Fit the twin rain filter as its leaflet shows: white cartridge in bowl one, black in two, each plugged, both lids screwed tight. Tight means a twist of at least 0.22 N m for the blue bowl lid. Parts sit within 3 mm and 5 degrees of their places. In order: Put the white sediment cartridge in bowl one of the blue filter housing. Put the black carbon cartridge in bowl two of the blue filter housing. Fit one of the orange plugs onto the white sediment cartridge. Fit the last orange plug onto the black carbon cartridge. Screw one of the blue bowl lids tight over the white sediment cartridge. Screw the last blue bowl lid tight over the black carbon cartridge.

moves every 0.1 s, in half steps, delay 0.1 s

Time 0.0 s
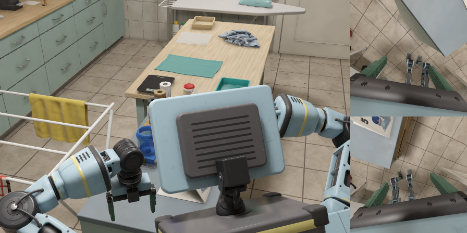C531 R554709505500600501596500528110e629671502 L467724475500600500596500529110e403683433

hold
R500494500e495514511 L500494500e499508504
R501480498e486530527 L500480500e500514514
R501466498e478530531 L500464500e502510518
R500454500e473520528 L500452500502500501500e505500518
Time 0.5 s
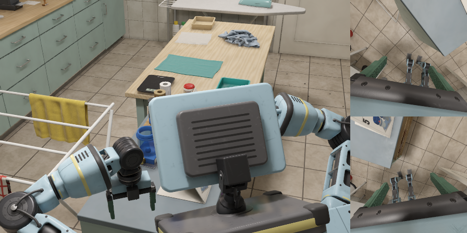C531 R554706504499600501596500528110e628674504 L467721475500600500596500529110e403685434

R500446500501500498500e470510523 L501446498e506492516
R500448500e476494513 L501450498e506484512
R500462500e488482504 L500462500e505482506
R500470500e497474498 L500468500e505484506
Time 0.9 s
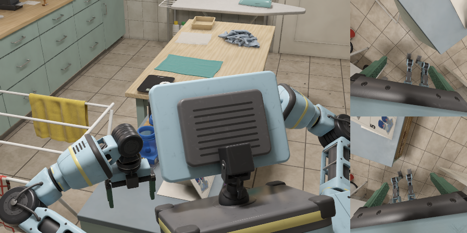C531 R554695504500600502596500528110e622676509 L467710474500600501596500529110e404683438

R500470500e501470496 L500470500e505488506
R500474500e501472496 L500474500e507494507
R499486502497498500500e503480495 L500486503498500499500e507500505
R499498502 L500500503e503504502
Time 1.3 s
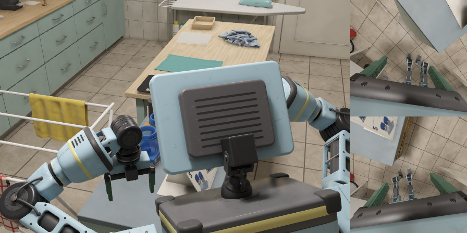C531 R554689504500600502596500528110e622670508 L467704474500600501596500529110e405681439

Le502504501
hold
hold
R500500500
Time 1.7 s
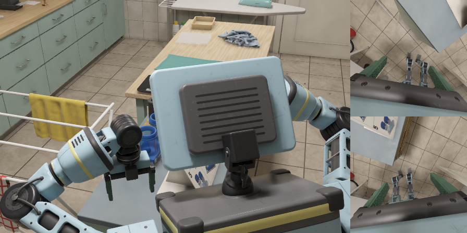C531 R554689505499600501596500529110e622669508 L467704475500600500596500529110e406681439

hold
R500500500 B500498501
B500497503
B501495505
B501493507
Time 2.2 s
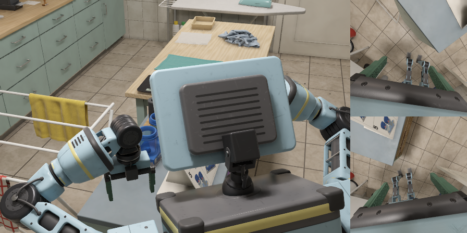C531 R554690505499600501596500529110e623669509 L467704475500600500596500529110e406681439

B501492508
B501490509
B501489510
B501487512
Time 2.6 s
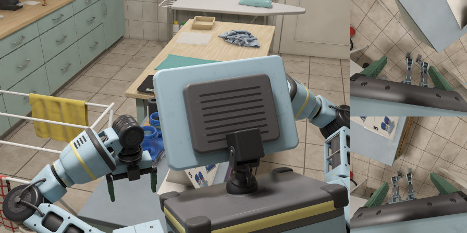C531 R555690506499600501595500531110e623669512 L468704474500600500595500531110e408681437

B501485514
B501484516
B502483517
B502481518
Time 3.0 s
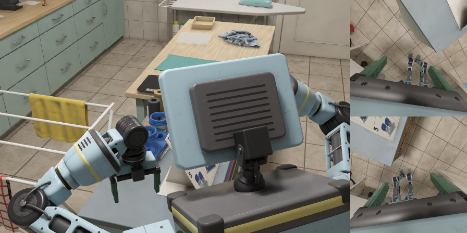C531 R556689509499600501594500535110e624669517 L471704473500600500594500535110e413681434

B502479519
B502478520
B502477522
B502476523
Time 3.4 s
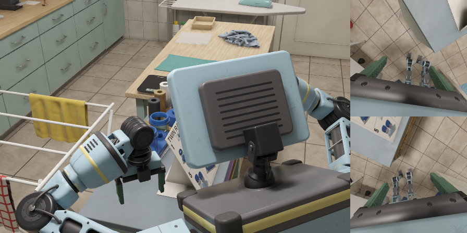C531 R558689513499600501591500540110e625669525 L475704473500600500591500541110e419681430

B503474525
B503473526
B503472527
B503471527
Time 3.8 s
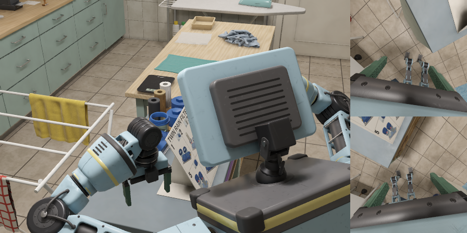C531 R559689518499600501588500547110e626669536 L480704472500600500588500547110e427681425

B503469529
B503468530
B504467531
B504466532
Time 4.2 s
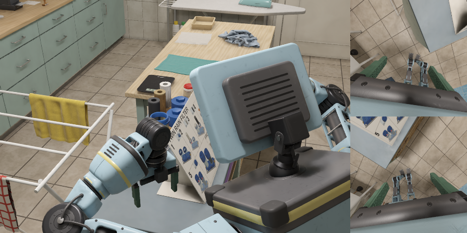C531 R561689525499600500584500555110e626669547 L486704472500600500584500555110e437681420

B504465533
B504465534
B504464534
B504463535
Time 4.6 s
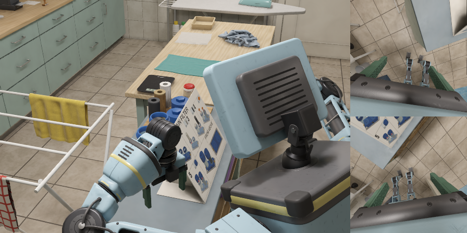C531 R562689532499600500578500563110e624669561 L492704472500600500578500563110e449681416

L500500500 B504462536
B504462537
B505461537
B505460537
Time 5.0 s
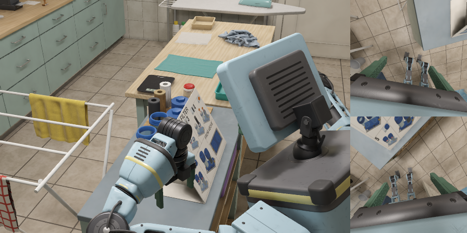C531 R563689540499600500571500571110e621669576 L500704473500600500571500571110e463681412

B505460538
B504460539
B504459539
B505459539
